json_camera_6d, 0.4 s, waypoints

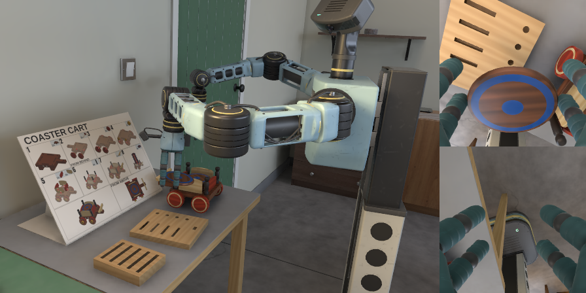R -90 -50 1465, -6 95 29, 56 -21 80, 47, tips 19 -32 131, 19 32 131, -19 31 131, -19 -31 131. L -143 82 1050, -11 96 27, -10 -29 95, 86, tips 19 51 131, 19 -51 131, -19 -52 131, -19 52 131. Base. Camera 533, 5 -96 -28
{"right": {"position": [-0.090, -0.050, 1.465], "rotation": [-0.828, -0.212, 0.518, 0.557, -0.212, 0.803], "gripper": 0.047, "thumb": [0.019, -0.032, 0.131], "index": [0.019, 0.032, 0.131], "middle": [-0.019, 0.031, 0.131], "ring": [-0.019, -0.031, 0.131]}, "left": {"position": [-0.143, 0.082, 1.050], "rotation": [-0.988, -0.075, -0.131, -0.105, -0.286, 0.952], "gripper": 0.086, "thumb": [0.019, 0.051, 0.131], "index": [0.019, -0.051, 0.131], "middle": [-0.019, -0.052, 0.131], "ring": [-0.019, 0.052, 0.131]}, "base": [0.000, 0.000, 0.000]}

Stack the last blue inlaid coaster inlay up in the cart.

{"right": {"position": [-0.090, -0.050, 1.465], "rotation": [-0.828, -0.212, 0.519, 0.557, -0.211, 0.803], "gripper": 0.047, "thumb": [0.019, -0.032, 0.131], "index": [0.019, 0.032, 0.131], "middle": [-0.019, 0.031, 0.131], "ring": [-0.019, -0.031, 0.131]}, "left": {"position": [-0.106, 0.052, 1.152], "rotation": [-0.921, 0.051, -0.385, -0.383, -0.283, 0.879], "gripper": 0.086, "thumb": [0.019, 0.051, 0.131], "index": [0.019, -0.052, 0.131], "middle": [-0.019, -0.048, 0.132], "ring": [-0.019, 0.048, 0.131]}, "base": [0.000, 0.000, 0.000]}
